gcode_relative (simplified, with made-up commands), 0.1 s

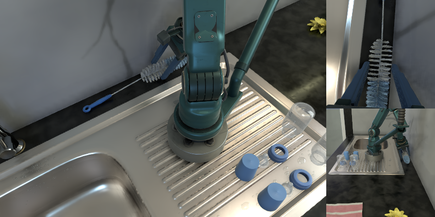R 212 -121 38, 43 23 -87, 88 -33 34, 48. Camera -150 290 546, 40 -46 -79, -79 -61 -5

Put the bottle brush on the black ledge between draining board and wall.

G91 G1 X-6.3 Y-3.4 Z12.7 A-0.2 B0.0 C0.0 S50.6
